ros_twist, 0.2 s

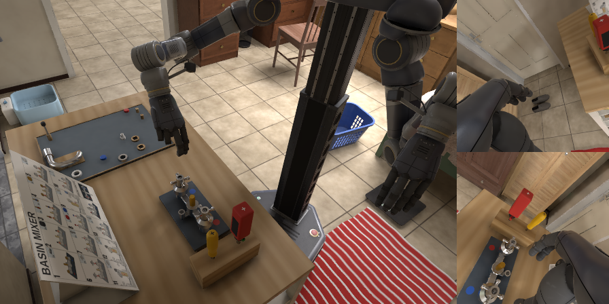R 518 -170 1113, 0 1 -100, 41 91 0, 68, tips 15 5 125, 24 88 125, 6 88 126, -10 40 66, -21 39 59. L 346 350 1166, 0 0 -100, -100 0 0, 96, tips 15 12 123, 21 -106 124, 4 -106 125, -13 -107 122, -28 -104 102. Base. Camera 937 320 1693, -58 -43 -70, -62 78 4

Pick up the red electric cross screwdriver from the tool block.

right_twist: {linear: {x: 0.032, y: 0.173, z: 0.046}, angular: {x: -0.02, y: -0.01, z: 0.08}}
right_gripper: {position: 0.063}
right_thumb: {thumb_x: 0.000, thumb_y: 0.000, thumb_z: 0.000}
right_index: {index_x: 0.000, index_y: -0.010, index_z: 0.000}
right_middle: {middle_x: 0.000, middle_y: -0.018, middle_z: 0.000}
right_ring: {ring_x: 0.000, ring_y: 0.000, ring_z: 0.000}
right_little: {little_x: 0.000, little_y: 0.000, little_z: 0.000}
left_twist: {linear: {x: 0.000, y: 0.000, z: 0.000}, angular: {x: 0.00, y: 0.00, z: 0.00}}
left_gripper: {position: 0.096}
left_thumb: {thumb_x: 0.000, thumb_y: 0.000, thumb_z: 0.000}
left_index: {index_x: 0.000, index_y: 0.000, index_z: 0.000}
left_middle: {middle_x: 0.000, middle_y: 0.000, middle_z: 0.000}
left_ring: {ring_x: 0.000, ring_y: 0.000, ring_z: 0.000}
left_little: {little_x: 0.000, little_y: 0.000, little_z: 0.000}
cmd_vel: {linear: {x: 0.000, y: 0.000}, angular: {z: 0.00}}
